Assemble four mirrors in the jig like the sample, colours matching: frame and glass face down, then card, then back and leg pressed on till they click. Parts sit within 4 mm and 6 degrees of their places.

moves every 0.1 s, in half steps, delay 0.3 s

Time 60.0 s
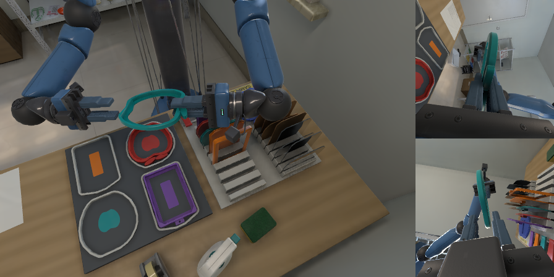C560 R444609334599489494509594467028e408598412 L480605332401511506491406532013e527575404

hold
hold
hold
hold
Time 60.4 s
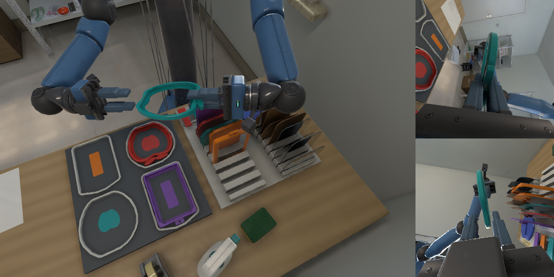C560 R452609340599489492508594467028e417598418 L488605337401511507492406533013e536575408

hold
hold
hold
hold
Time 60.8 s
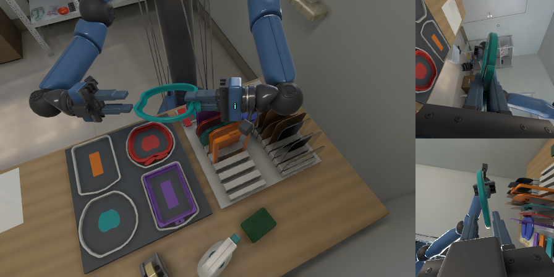C560 R450610339599488492509594468028e416598418 L486606336401511507492406532013e536575408

hold
hold
R514498498
R533496500
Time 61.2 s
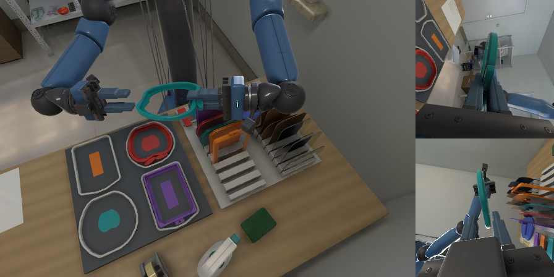C560 R451609339599489492508594467028e417598418 L488605337401511507492406532013e536575408

R543494500
R544494498
R530496497502498501500
R514498498502498501472
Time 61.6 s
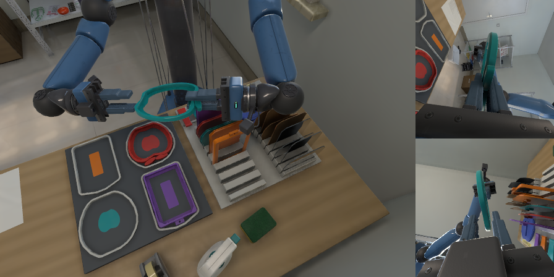C560 R454609339599488492508594467028e418598418 L487605336401511507492406532013e536575408

R504500498500500500500
hold
hold
hold
